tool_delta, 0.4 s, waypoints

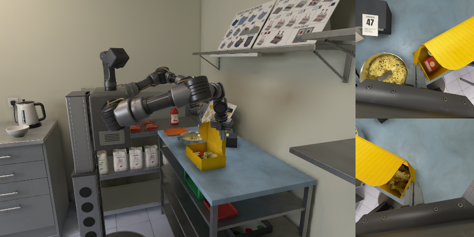R 243 431 1245, 15 95 28, 86 2 -51, 1. L 148 430 1527, 29 95 -13, -37 -2 -93, 1. Base. Camera 1479, 0 25 97, 100 1 0

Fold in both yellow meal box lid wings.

R505462512467517576499 L509538514532516427499 B500500500
